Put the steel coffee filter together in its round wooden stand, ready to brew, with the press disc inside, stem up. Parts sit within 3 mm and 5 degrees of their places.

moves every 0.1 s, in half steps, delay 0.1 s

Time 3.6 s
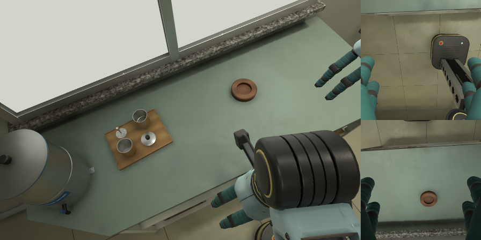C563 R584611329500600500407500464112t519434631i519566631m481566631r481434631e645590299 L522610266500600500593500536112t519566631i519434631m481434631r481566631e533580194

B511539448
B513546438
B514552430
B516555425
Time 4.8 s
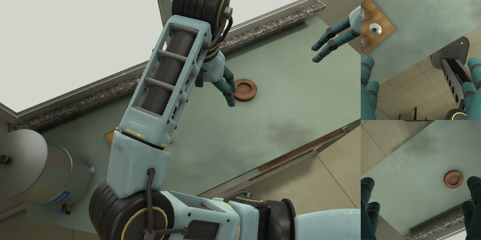C563 R587611347500600500402500518112t519434631i519566631m481566631r481434631e625590289 L501610325500600499598500482112t519566631i519434631m481434631r481566631e475580257

hold
hold
hold
hold
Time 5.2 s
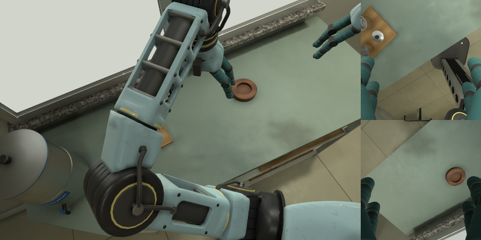C563 R588611348500600500402500521112t519434631i519566631m481566631r481434631e624590289 L501610329500600500598500479112t519566631i519434631m481434631r481566631e472580263

hold
hold
hold
hold
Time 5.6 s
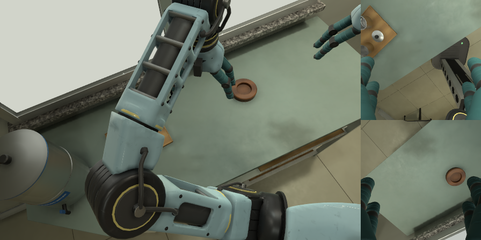C563 R587611348500600500402500521112t519434631i519566631m481566631r481434631e623590289 L501610329500600500598500479112t519566631i519434631m481434631r481566631e472580263

L492508495t500498500i500502500m500502500r500498500
L476524496t500488500i500512500m500512500r500488500
L447550495t500488500i500512500m500512500
L421570494t500489500i500511500m500511500r500489500
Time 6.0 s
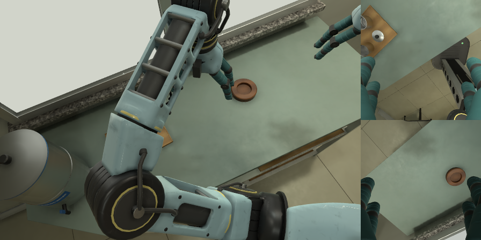C563 R588611348500600500402500521112t519434631i519566631m481566631r481434631e623590289 L500611329500600500598500479110t519563631i519437631m481437631r481563631e471581262

L406586492t500489500i500511500m500511500r500489500
L399594492t500498500i500502500m500502500r500497500e454560467
L396600491t500495500i500508501m500508501r500492501e470544459
L393600490t500497500i500504500m500504500r500496500e478536457
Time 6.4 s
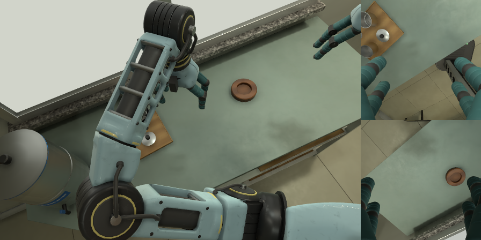C563 R587611348500600500402500521112t519434631i519566631m481566631r481434631e623590289 L486623328501600500598499479083t519549631i519450631m481450631r481550631e462591259

L393600490e480536460
L390602490t500500499i500498499m500498499r500501499
L390602490t500496500i500505500m500505500r500495500
L390602490t500501500i500499500m500499500r500501500
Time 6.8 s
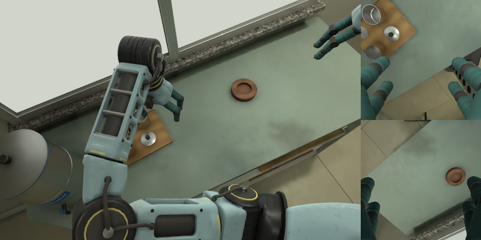C563 R588611348500600500402500521112t519434631i519566631m481566631r481434631e623590289 L470639328501600500598499479077t519546631i519453632m481453632r481547632e459597253

L390602490t500496500i500506500m500506500r500494500
L390602490t500501500i500499500m500499500r500501500
L389602488
L388602489
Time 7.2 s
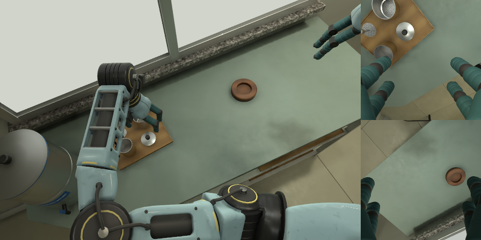C563 R588611348500600500402500521112t519434631i519566631m481566631r481434631e623590289 L453655327502600500598498479073t519544631i519456632m481456632r481544632e456602250

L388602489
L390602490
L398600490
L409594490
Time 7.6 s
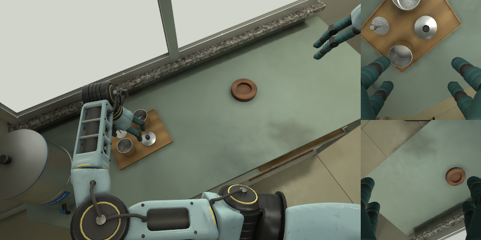C563 R588611348500600500402500521112t519434631i519566631m481566631r481434631e623590289 L436671326502600500598498479076t519546631i519454632m481454632r481546632e454606253

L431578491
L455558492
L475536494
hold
